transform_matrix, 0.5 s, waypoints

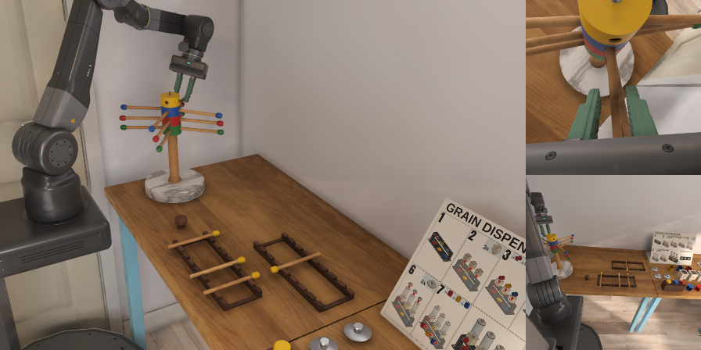R 504 164 289, -40 -19 -90, -72 67 18, 26. Camera -113 -1326 800, 48 76 -44, 85 -52 2
matrix: -0.571 -0.719 -0.397 0.504 -0.716 0.672 -0.187 0.164 0.401 0.177 -0.899 0.289; gripper: 0.026

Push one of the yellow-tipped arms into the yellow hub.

matrix: -0.660 -0.633 -0.404 0.528 -0.642 0.755 -0.135 0.076 0.391 0.171 -0.905 0.332
